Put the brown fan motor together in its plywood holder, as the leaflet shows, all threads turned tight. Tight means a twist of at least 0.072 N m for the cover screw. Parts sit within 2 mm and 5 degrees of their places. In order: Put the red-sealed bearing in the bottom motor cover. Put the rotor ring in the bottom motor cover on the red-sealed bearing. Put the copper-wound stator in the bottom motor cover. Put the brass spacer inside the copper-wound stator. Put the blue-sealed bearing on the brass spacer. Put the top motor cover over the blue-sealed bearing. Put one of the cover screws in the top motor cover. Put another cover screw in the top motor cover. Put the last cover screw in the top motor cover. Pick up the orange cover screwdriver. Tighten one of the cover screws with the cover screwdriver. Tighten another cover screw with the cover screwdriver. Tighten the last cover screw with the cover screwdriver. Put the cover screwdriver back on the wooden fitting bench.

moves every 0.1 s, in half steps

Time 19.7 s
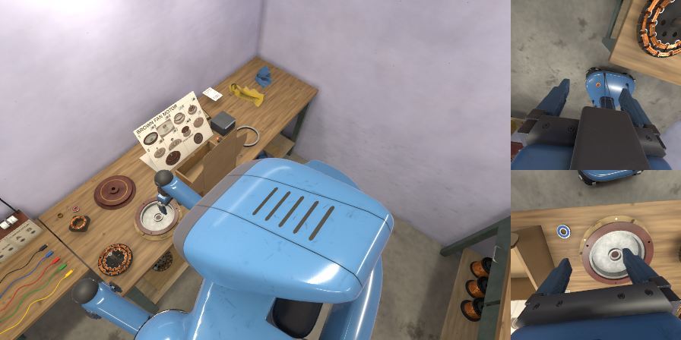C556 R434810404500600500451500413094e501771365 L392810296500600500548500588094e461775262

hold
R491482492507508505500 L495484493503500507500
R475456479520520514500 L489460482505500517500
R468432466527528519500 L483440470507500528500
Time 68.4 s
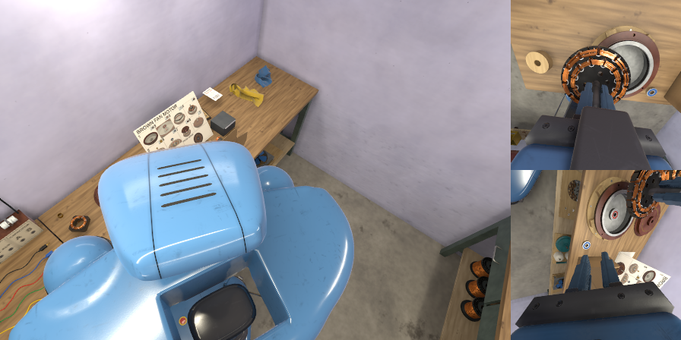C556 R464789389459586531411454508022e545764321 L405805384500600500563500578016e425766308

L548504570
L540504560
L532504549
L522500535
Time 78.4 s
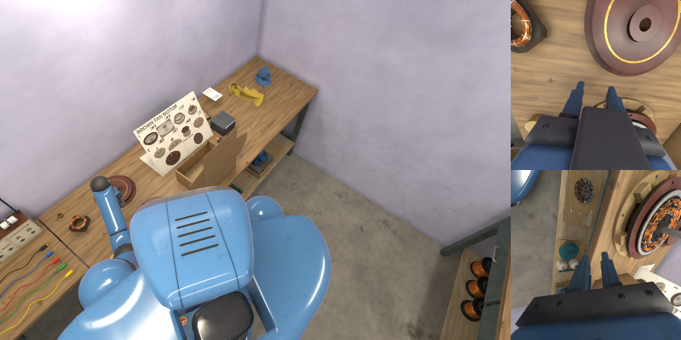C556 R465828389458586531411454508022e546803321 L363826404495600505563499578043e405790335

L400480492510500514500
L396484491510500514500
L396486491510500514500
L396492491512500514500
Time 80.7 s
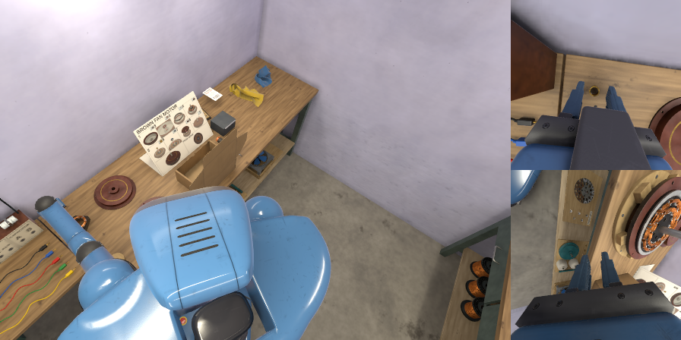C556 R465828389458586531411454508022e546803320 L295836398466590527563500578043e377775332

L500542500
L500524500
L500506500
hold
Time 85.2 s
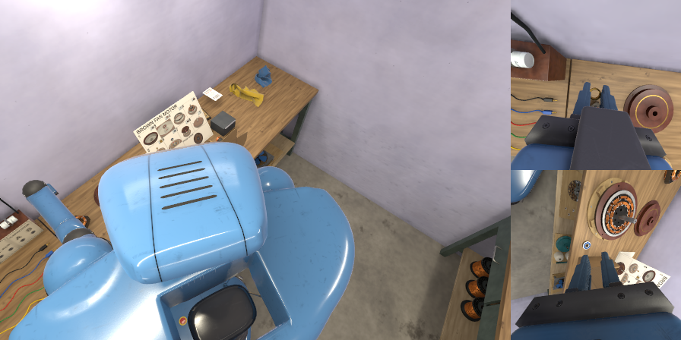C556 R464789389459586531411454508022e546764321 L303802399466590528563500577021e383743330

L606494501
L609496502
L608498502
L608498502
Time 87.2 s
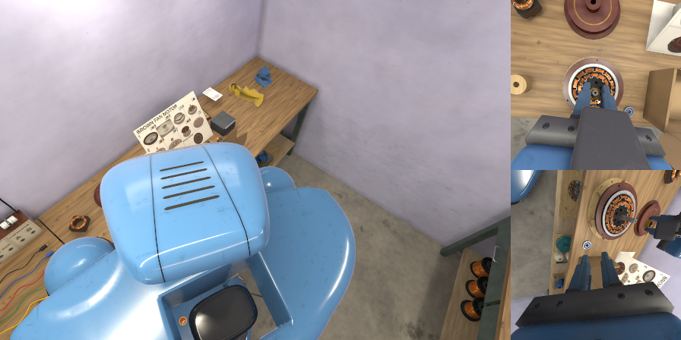C556 R465789389458586531411454508022e546764321 L412799400466590527563500577021e431766307

hold
hold
hold
hold
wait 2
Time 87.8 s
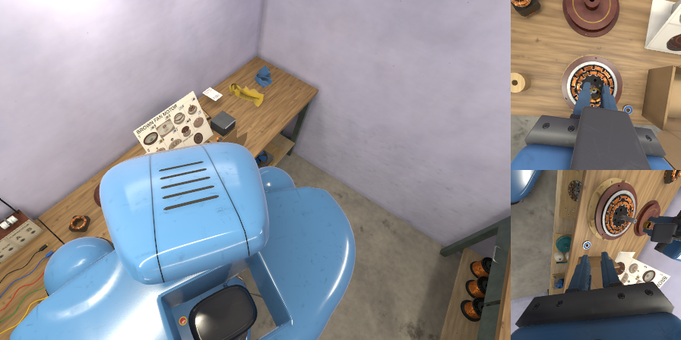C556 R465789389458586531411454508022e546764321 L413799400466590527563500577021e431766307

L500528500500498500500
L500554500
L500546500
L500524500
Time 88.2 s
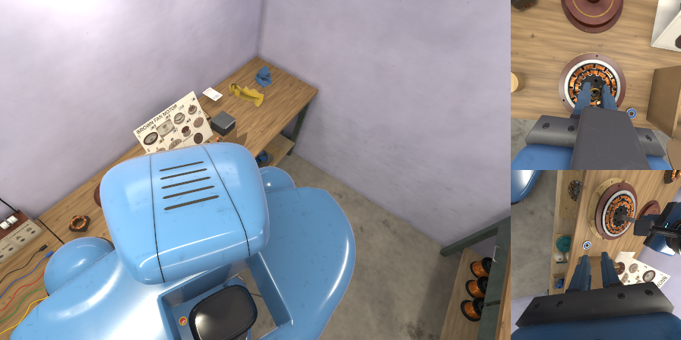C556 R465789389458586531411454508022e546764321 L413807400466590527563500578021e431766306

L500514500
L500512500
hold
hold
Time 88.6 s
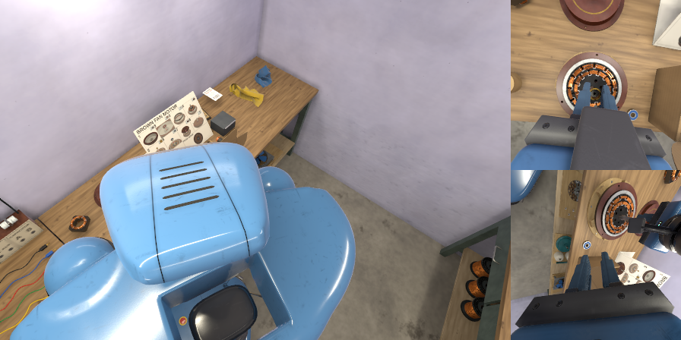C556 R465789389458586531411454508022e546764321 L413810401466590527563500578021e431766305

hold
L500528500
L500556500
L500566500502500500500
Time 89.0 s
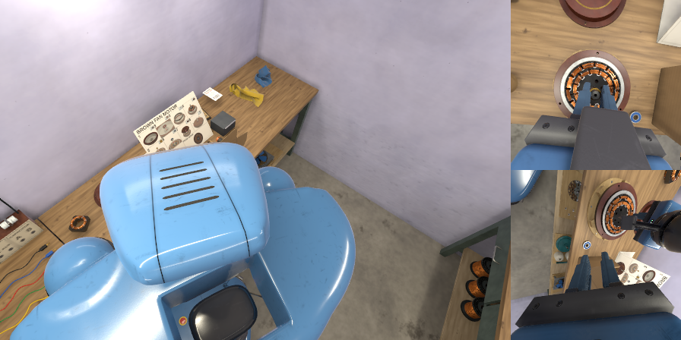C556 R465789389458586531411454508022e546764321 L413816401466590527563500578021e431767305

L500564500
L500548498
L500530500
L502514500
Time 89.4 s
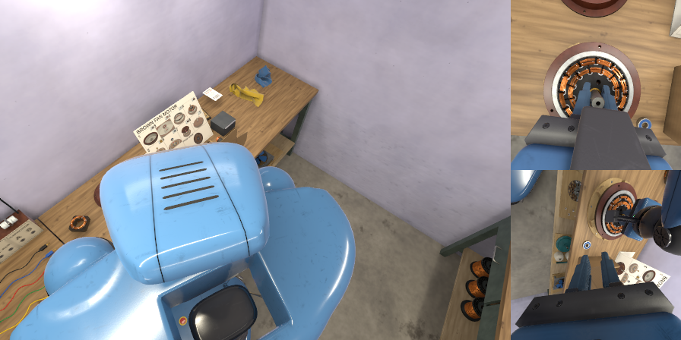C556 R465788389458586531411454508022e546764321 L413827400466590528563500578021e431767305

hold
L500500500
hold
L500500500500500500510
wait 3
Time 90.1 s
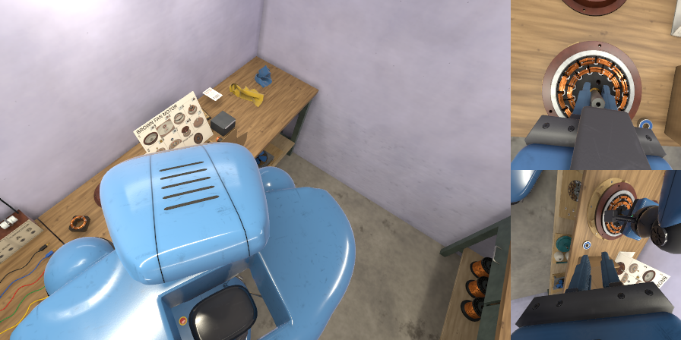C556 R465789389458586531411454508022e546764321 L413827401466590528563500578021e431767305

hold
hold
hold
hold
L500466500
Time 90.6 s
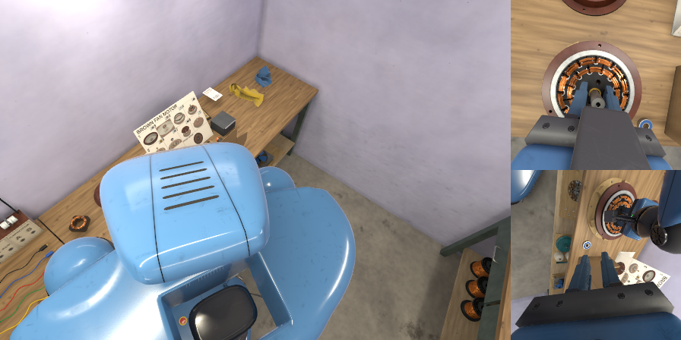C556 R465789389458586531411454508022e546764321 L413827400466590528563500578031e431767305

L500430500
L500410500
R498498502500502500538 L493408495
R478494510496512497500 L468430476
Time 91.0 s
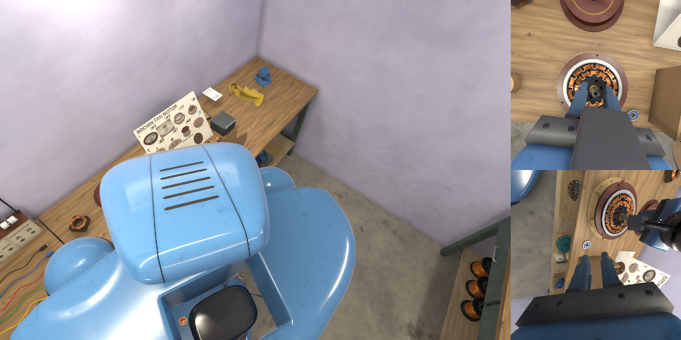C556 R464788389459586531411455510022e545764321 L412807400466590528563499578031e431767304

R453494522493524495500 L439460456
R435512531489534494500 L423482443
R424530535487540494500 L418494440
R422538536485542491500 L418500438
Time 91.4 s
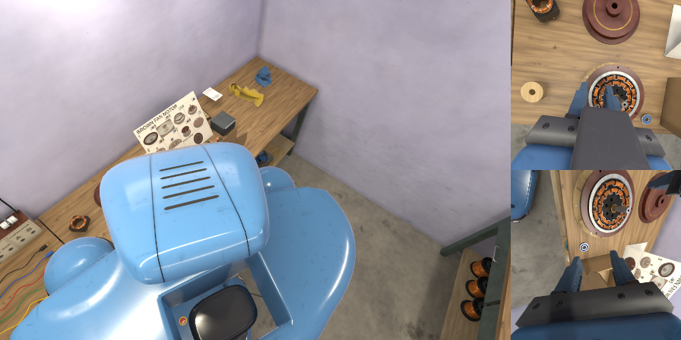C556 R449792396472590533416461537059e531768335 L395804387466590528563499578031e429768295

R424538537484544489500 L418502438
R428528537482544487500 L420502438
R433522541481544484500 L422502437
R467528547483548481500 L422502439
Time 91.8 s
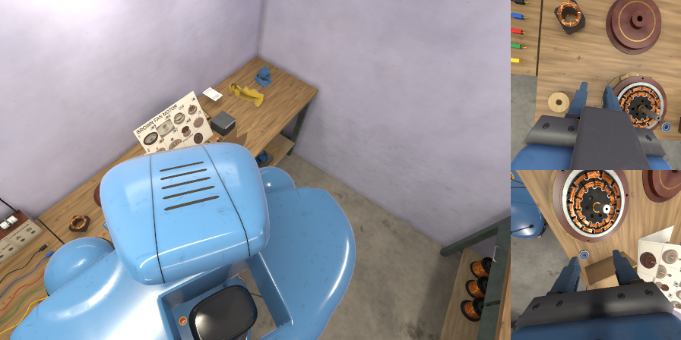C556 R434799405494596526430477568060e507765349 L378804373466590528563499578031e431768287

R505540548486550477500 L420502438
R537558541488550477500 L420500438
R553570530490550476500 L422500439
R561574524493550474500 L422500439
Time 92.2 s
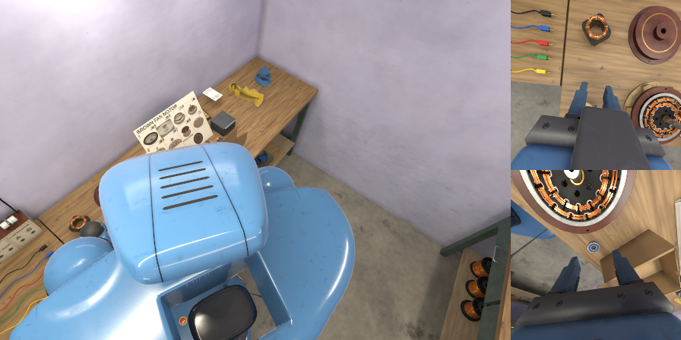C556 R443813413521597514459495591060e497761358 L360805360466590528563499578031e433768285

R561572522495550475500 L422500441
R554564518498546475500 L427502446
R544554516502538478500 L437502454
R532542512501530484500 L463502471
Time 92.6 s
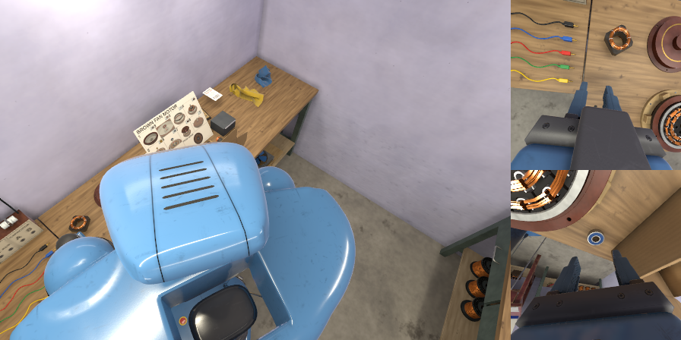C556 R454826417541591503491501600060e492757365 L345805348466590528563499578031e431768288

R523528506502522490500
R514514503
R506504501500502498500
hold
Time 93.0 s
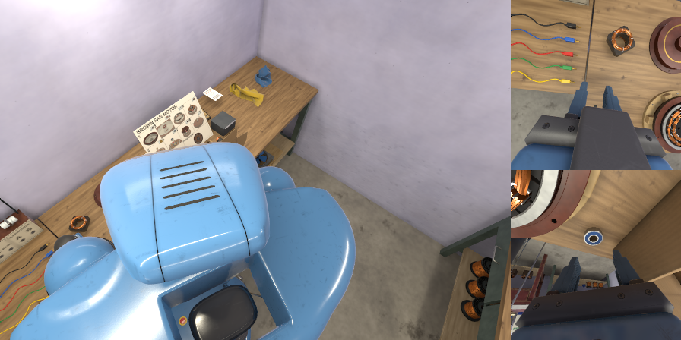C556 R456829418544590501498500600060e490755368 L345805348466590528563500578031e430768288

hold
L498500500
hold
hold
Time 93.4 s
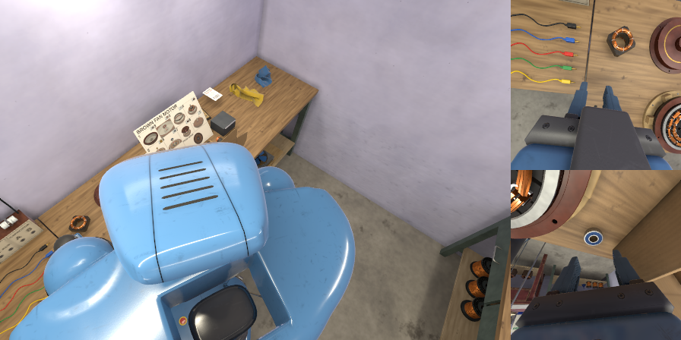C556 R456829418544590501498500600060e489755368 L345805348466590528563500578031e430768288

hold
hold
hold
R500500502
R497500504
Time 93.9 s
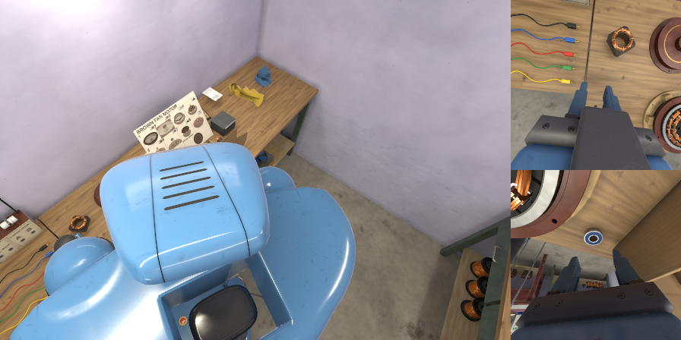C556 R456829418544590501498500600060e489755369 L345805348466590528563500578031e430768288

hold
hold
hold
R500528500502502502500
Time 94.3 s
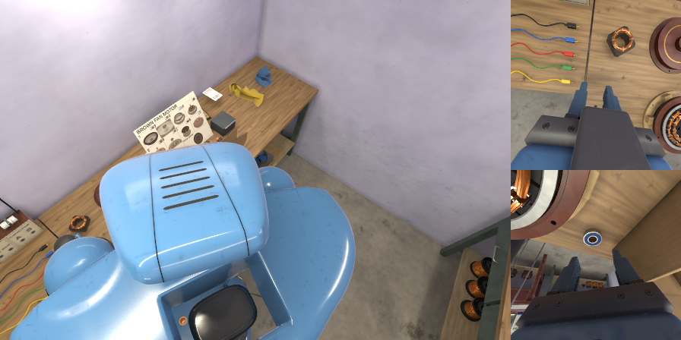C556 R456829419544590501498500600060e489755369 L345805348466590528563500578031e430768288

R500554500
R500556500
R498546502
R498526500
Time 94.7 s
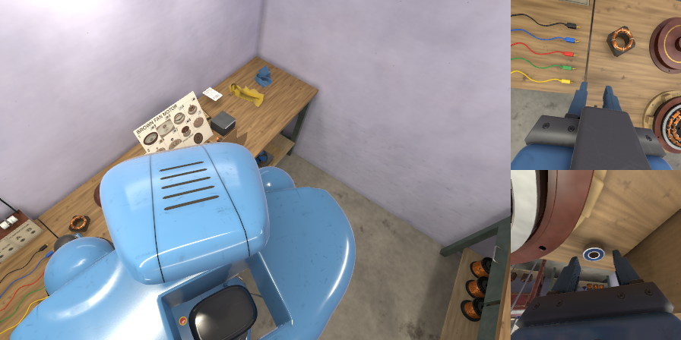C556 R456841419544590501499500600060e484751373 L345805348466590528563500578031e430768288

hold
hold
hold
hold
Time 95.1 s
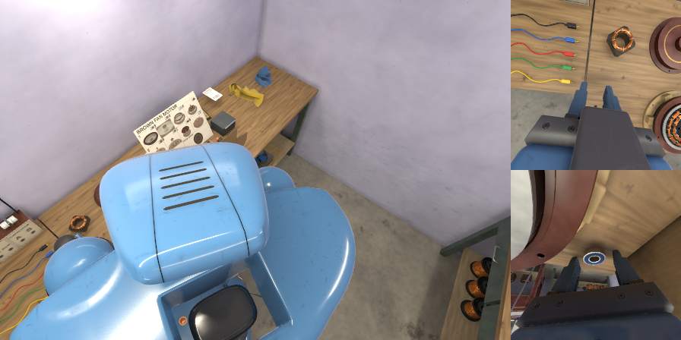C556 R456841419543590501499500600060e484750373 L345805348466590528563500578031e430768288

hold
hold
R500500500500500500460
R500500500500500500460
